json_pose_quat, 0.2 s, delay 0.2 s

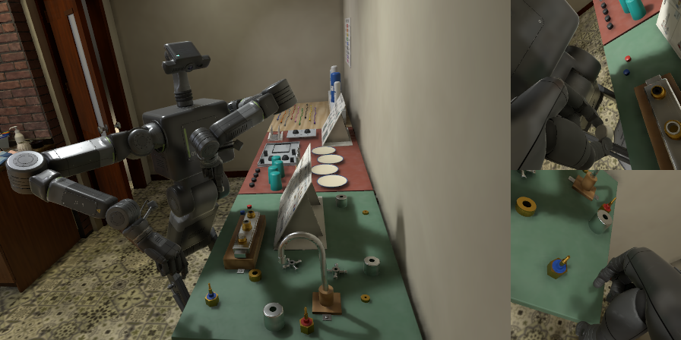R 339 -341 131, 0 1 -100, 88 47 0, 31, tips 15 15 124, 15 78 125, 6 43 74, -10 40 66, -22 39 60. L 197 -45 254, 0 0 -100, 78 -63 0, 6, tips 17 -31 124, 16 -61 126, 6 -45 63, -10 -43 56, -22 -42 51. Base. Camera 1158 -676 747, -72 60 -36, 67 74 -11
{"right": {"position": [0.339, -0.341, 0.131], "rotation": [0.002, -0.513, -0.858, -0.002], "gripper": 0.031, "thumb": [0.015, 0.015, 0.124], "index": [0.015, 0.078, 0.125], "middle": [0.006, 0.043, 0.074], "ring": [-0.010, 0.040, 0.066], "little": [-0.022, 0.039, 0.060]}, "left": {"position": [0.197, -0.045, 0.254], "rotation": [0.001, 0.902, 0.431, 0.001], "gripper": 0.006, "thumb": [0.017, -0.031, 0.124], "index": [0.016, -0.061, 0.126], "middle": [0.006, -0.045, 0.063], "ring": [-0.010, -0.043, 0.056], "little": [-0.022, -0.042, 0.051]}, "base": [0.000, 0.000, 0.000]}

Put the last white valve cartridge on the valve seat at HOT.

{"right": {"middle": [0.006, 0.044, 0.074], "little": [-0.021, 0.039, 0.060]}, "left": {"gripper": 0.000, "thumb": [0.019, -0.044, 0.120], "index": [0.018, -0.047, 0.122], "little": [-0.021, -0.041, 0.051]}, "base": [0.002, 0.000, 0.238]}
